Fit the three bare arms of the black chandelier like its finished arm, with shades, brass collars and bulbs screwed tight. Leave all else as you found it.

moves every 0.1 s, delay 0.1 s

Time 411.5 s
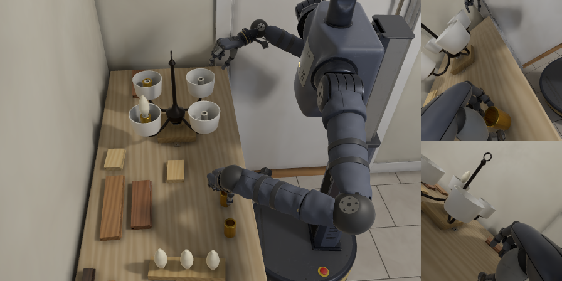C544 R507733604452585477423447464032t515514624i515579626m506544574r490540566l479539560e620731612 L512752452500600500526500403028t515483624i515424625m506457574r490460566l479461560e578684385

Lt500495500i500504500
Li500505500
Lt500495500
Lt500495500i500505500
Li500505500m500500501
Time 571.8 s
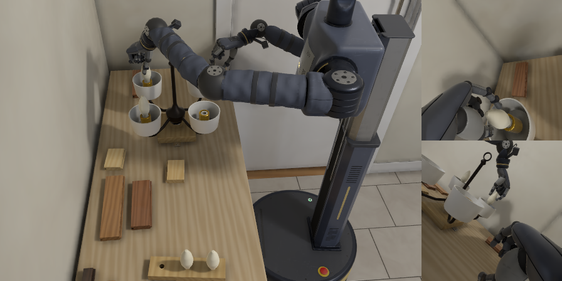C544 R506733604452585477423447464032t515514624i515579626m506544574r490540566l479539560e620730612 L441708561500600500572500431011t499470624i530434625m506455570r490458561l478459556e503664477

Lt499500500i501500500
Lt500500501i500500501m500501502r500500501
Lt507502500i495499500m500501504r500500502l500500502
Li490498500m500501504
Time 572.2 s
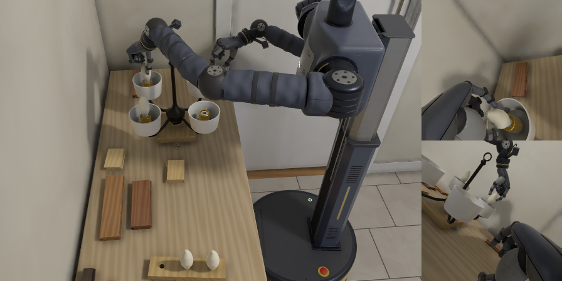C544 R507733604452585477423447464032t515514624i515579626m506544574r490540566l479539560e620730612 L441708561500600500572500431016t505474625i524430626m506455571r490458562l478459556e503664477

L500497500t507506500i493496500m500501503r500500502
L500490500t502509500i497493500
L501481500r500501501l500501501
L501470498r500501501e500480500
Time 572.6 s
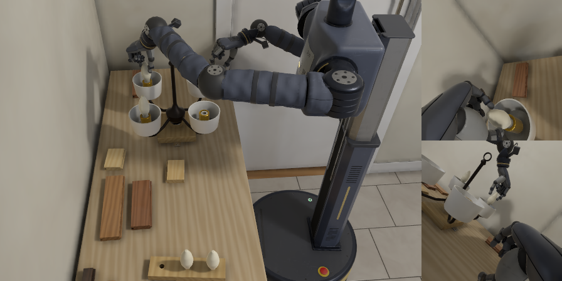C544 R507733604452585477423447464032t515514624i515579626m506544574r490540566l479539560e620730612 L441705561500600500572500431026t515482625i515424625m506457574r490458564l478459558e503662477

L501466492500499500500e500477493
L501475478501493500500r500501501l501500501e498484477
L502486464502488501500l501500501e497492460
L503495451502485501500r500501501e499495449
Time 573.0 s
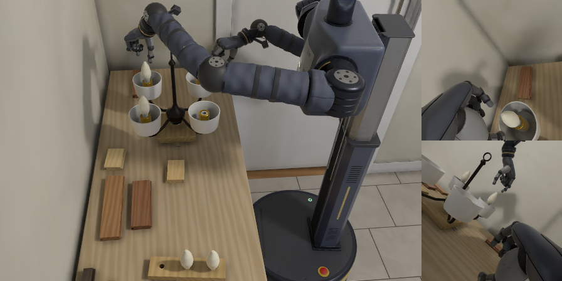C544 R507733604452585477423447464032t515514624i515579626m506544574r490540566l479539560e620730612 L441693554499600501577501436031t515485624i515422625m506457575r490459565l478460559e502655468

L503498446503484501500l500501501e502495447
L504500445503484501500
L504500446503484501500
L504500446502483501500
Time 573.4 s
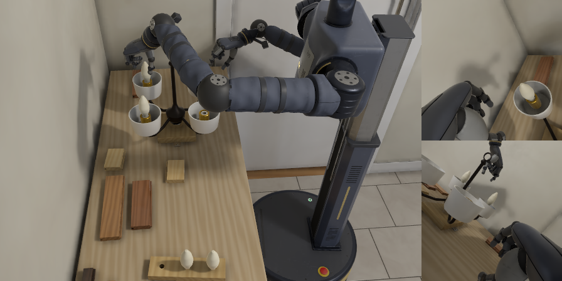C544 R507733604452585477423447464032t515514624i515579626m506544574r490540566l479539560e620730612 L443692531496600505590506457031t515485624i515422625m506457575r490460566l478461560e505655444

L504501446502483501500
L504501446502483501500e516500459
L505502446502483501500e518499461
L507502446502483501500e520499463
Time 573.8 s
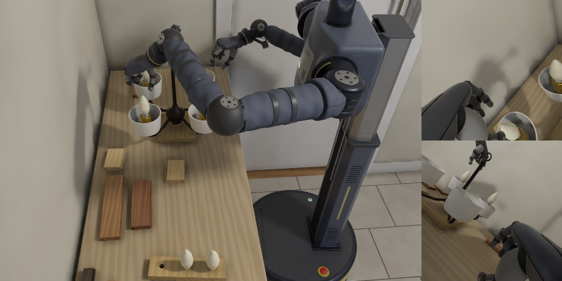C544 R506733604452585477423447464032t515514624i515579626m506544574r490540566l479539560e620730612 L445692507492599507598510482031t515485624i515422625m506457575r490460566l478461560e512655425

L508503446502483501500
L509504447502483501500
L510505448502484501500
L512506448502485500500
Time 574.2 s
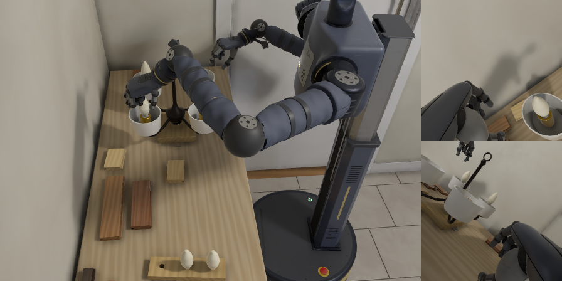C544 R507733604452585477423447464032t515514624i515579626m506544574r490540566l479539560e620730612 L449694484487599509599512509031t515485624i515422625m506457575r490460566l478461560e523657410

L513507448501486499500e528502471
L514508449500488498500
L515509450499490497500
L516511450498490497500
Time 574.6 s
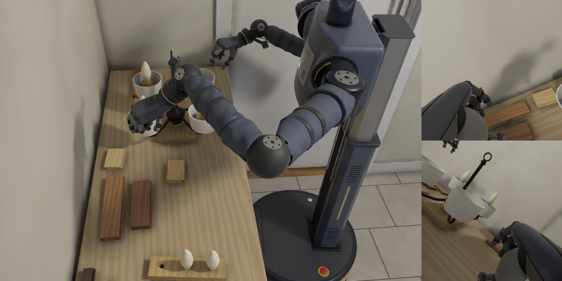C544 R507733604452585477423447464032t515514624i515579626m506544574r490540566l479539560e620730612 L455697461487599508595510528031t515485624i515422625m506457575r490460566l478461560e536659398

L517511450498490497500
L518511451499490497500
L520512452499491497500
L521513452499491497500e534502485
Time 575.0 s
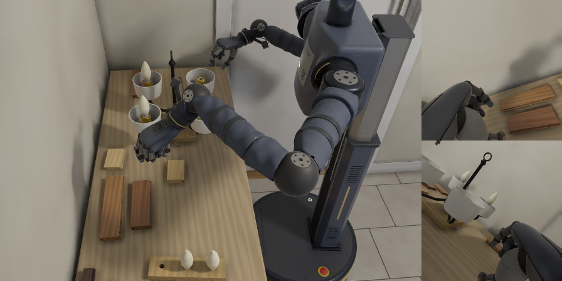C544 R507733604452585477423447464032t515514624i515579626m506544574r490540566l479539560e620730612 L463702439490599504590507542031t515485624i515422625m506457575r490460566l478461560e551662389

L521514453499490496500e534499487
L521514454499490496500
L521514453499490497500
L521515453499490497500
